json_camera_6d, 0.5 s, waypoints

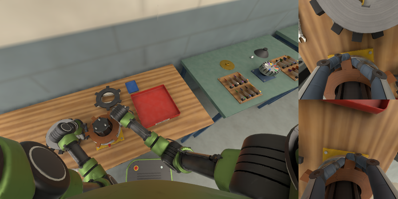R -203 154 855, -1 57 82, 62 65 -44, 9, tips 0 -15 143, 12 3 144, -12 20 146. L -421 227 811, 5 56 83, -9 -82 56, 10, tips 0 14 144, 12 -5 145, -12 -20 146. Base. Camera 1718, 0 -52 -85
{"right": {"position": [-0.203, 0.154, 0.855], "rotation": [0.786, -0.503, 0.359, 0.618, 0.649, -0.444], "gripper": 0.009, "thumb": [0.000, -0.015, 0.143], "index": [0.012, 0.003, 0.144], "middle": [-0.012, 0.020, 0.146]}, "left": {"position": [-0.421, 0.227, 0.811], "rotation": [-0.995, 0.099, -0.012, -0.089, -0.824, 0.560], "gripper": 0.010, "thumb": [0.000, 0.014, 0.144], "index": [0.012, -0.005, 0.145], "middle": [-0.012, -0.020, 0.146]}, "base": [0.000, 0.000, 0.000]}

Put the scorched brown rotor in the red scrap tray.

{"right": {"position": [-0.200, 0.087, 0.749], "rotation": [0.794, -0.491, 0.359, 0.608, 0.654, -0.451], "gripper": 0.000, "thumb": [0.000, 0.007, 0.133], "index": [0.012, -0.009, 0.138], "middle": [-0.012, -0.003, 0.137]}, "left": {"position": [-0.417, 0.158, 0.706], "rotation": [-0.996, 0.093, -0.005, -0.080, -0.825, 0.560], "gripper": 0.000, "thumb": [0.000, -0.008, 0.132], "index": [0.012, 0.008, 0.139], "middle": [-0.012, 0.003, 0.135]}, "base": [0.000, 0.000, 0.000]}
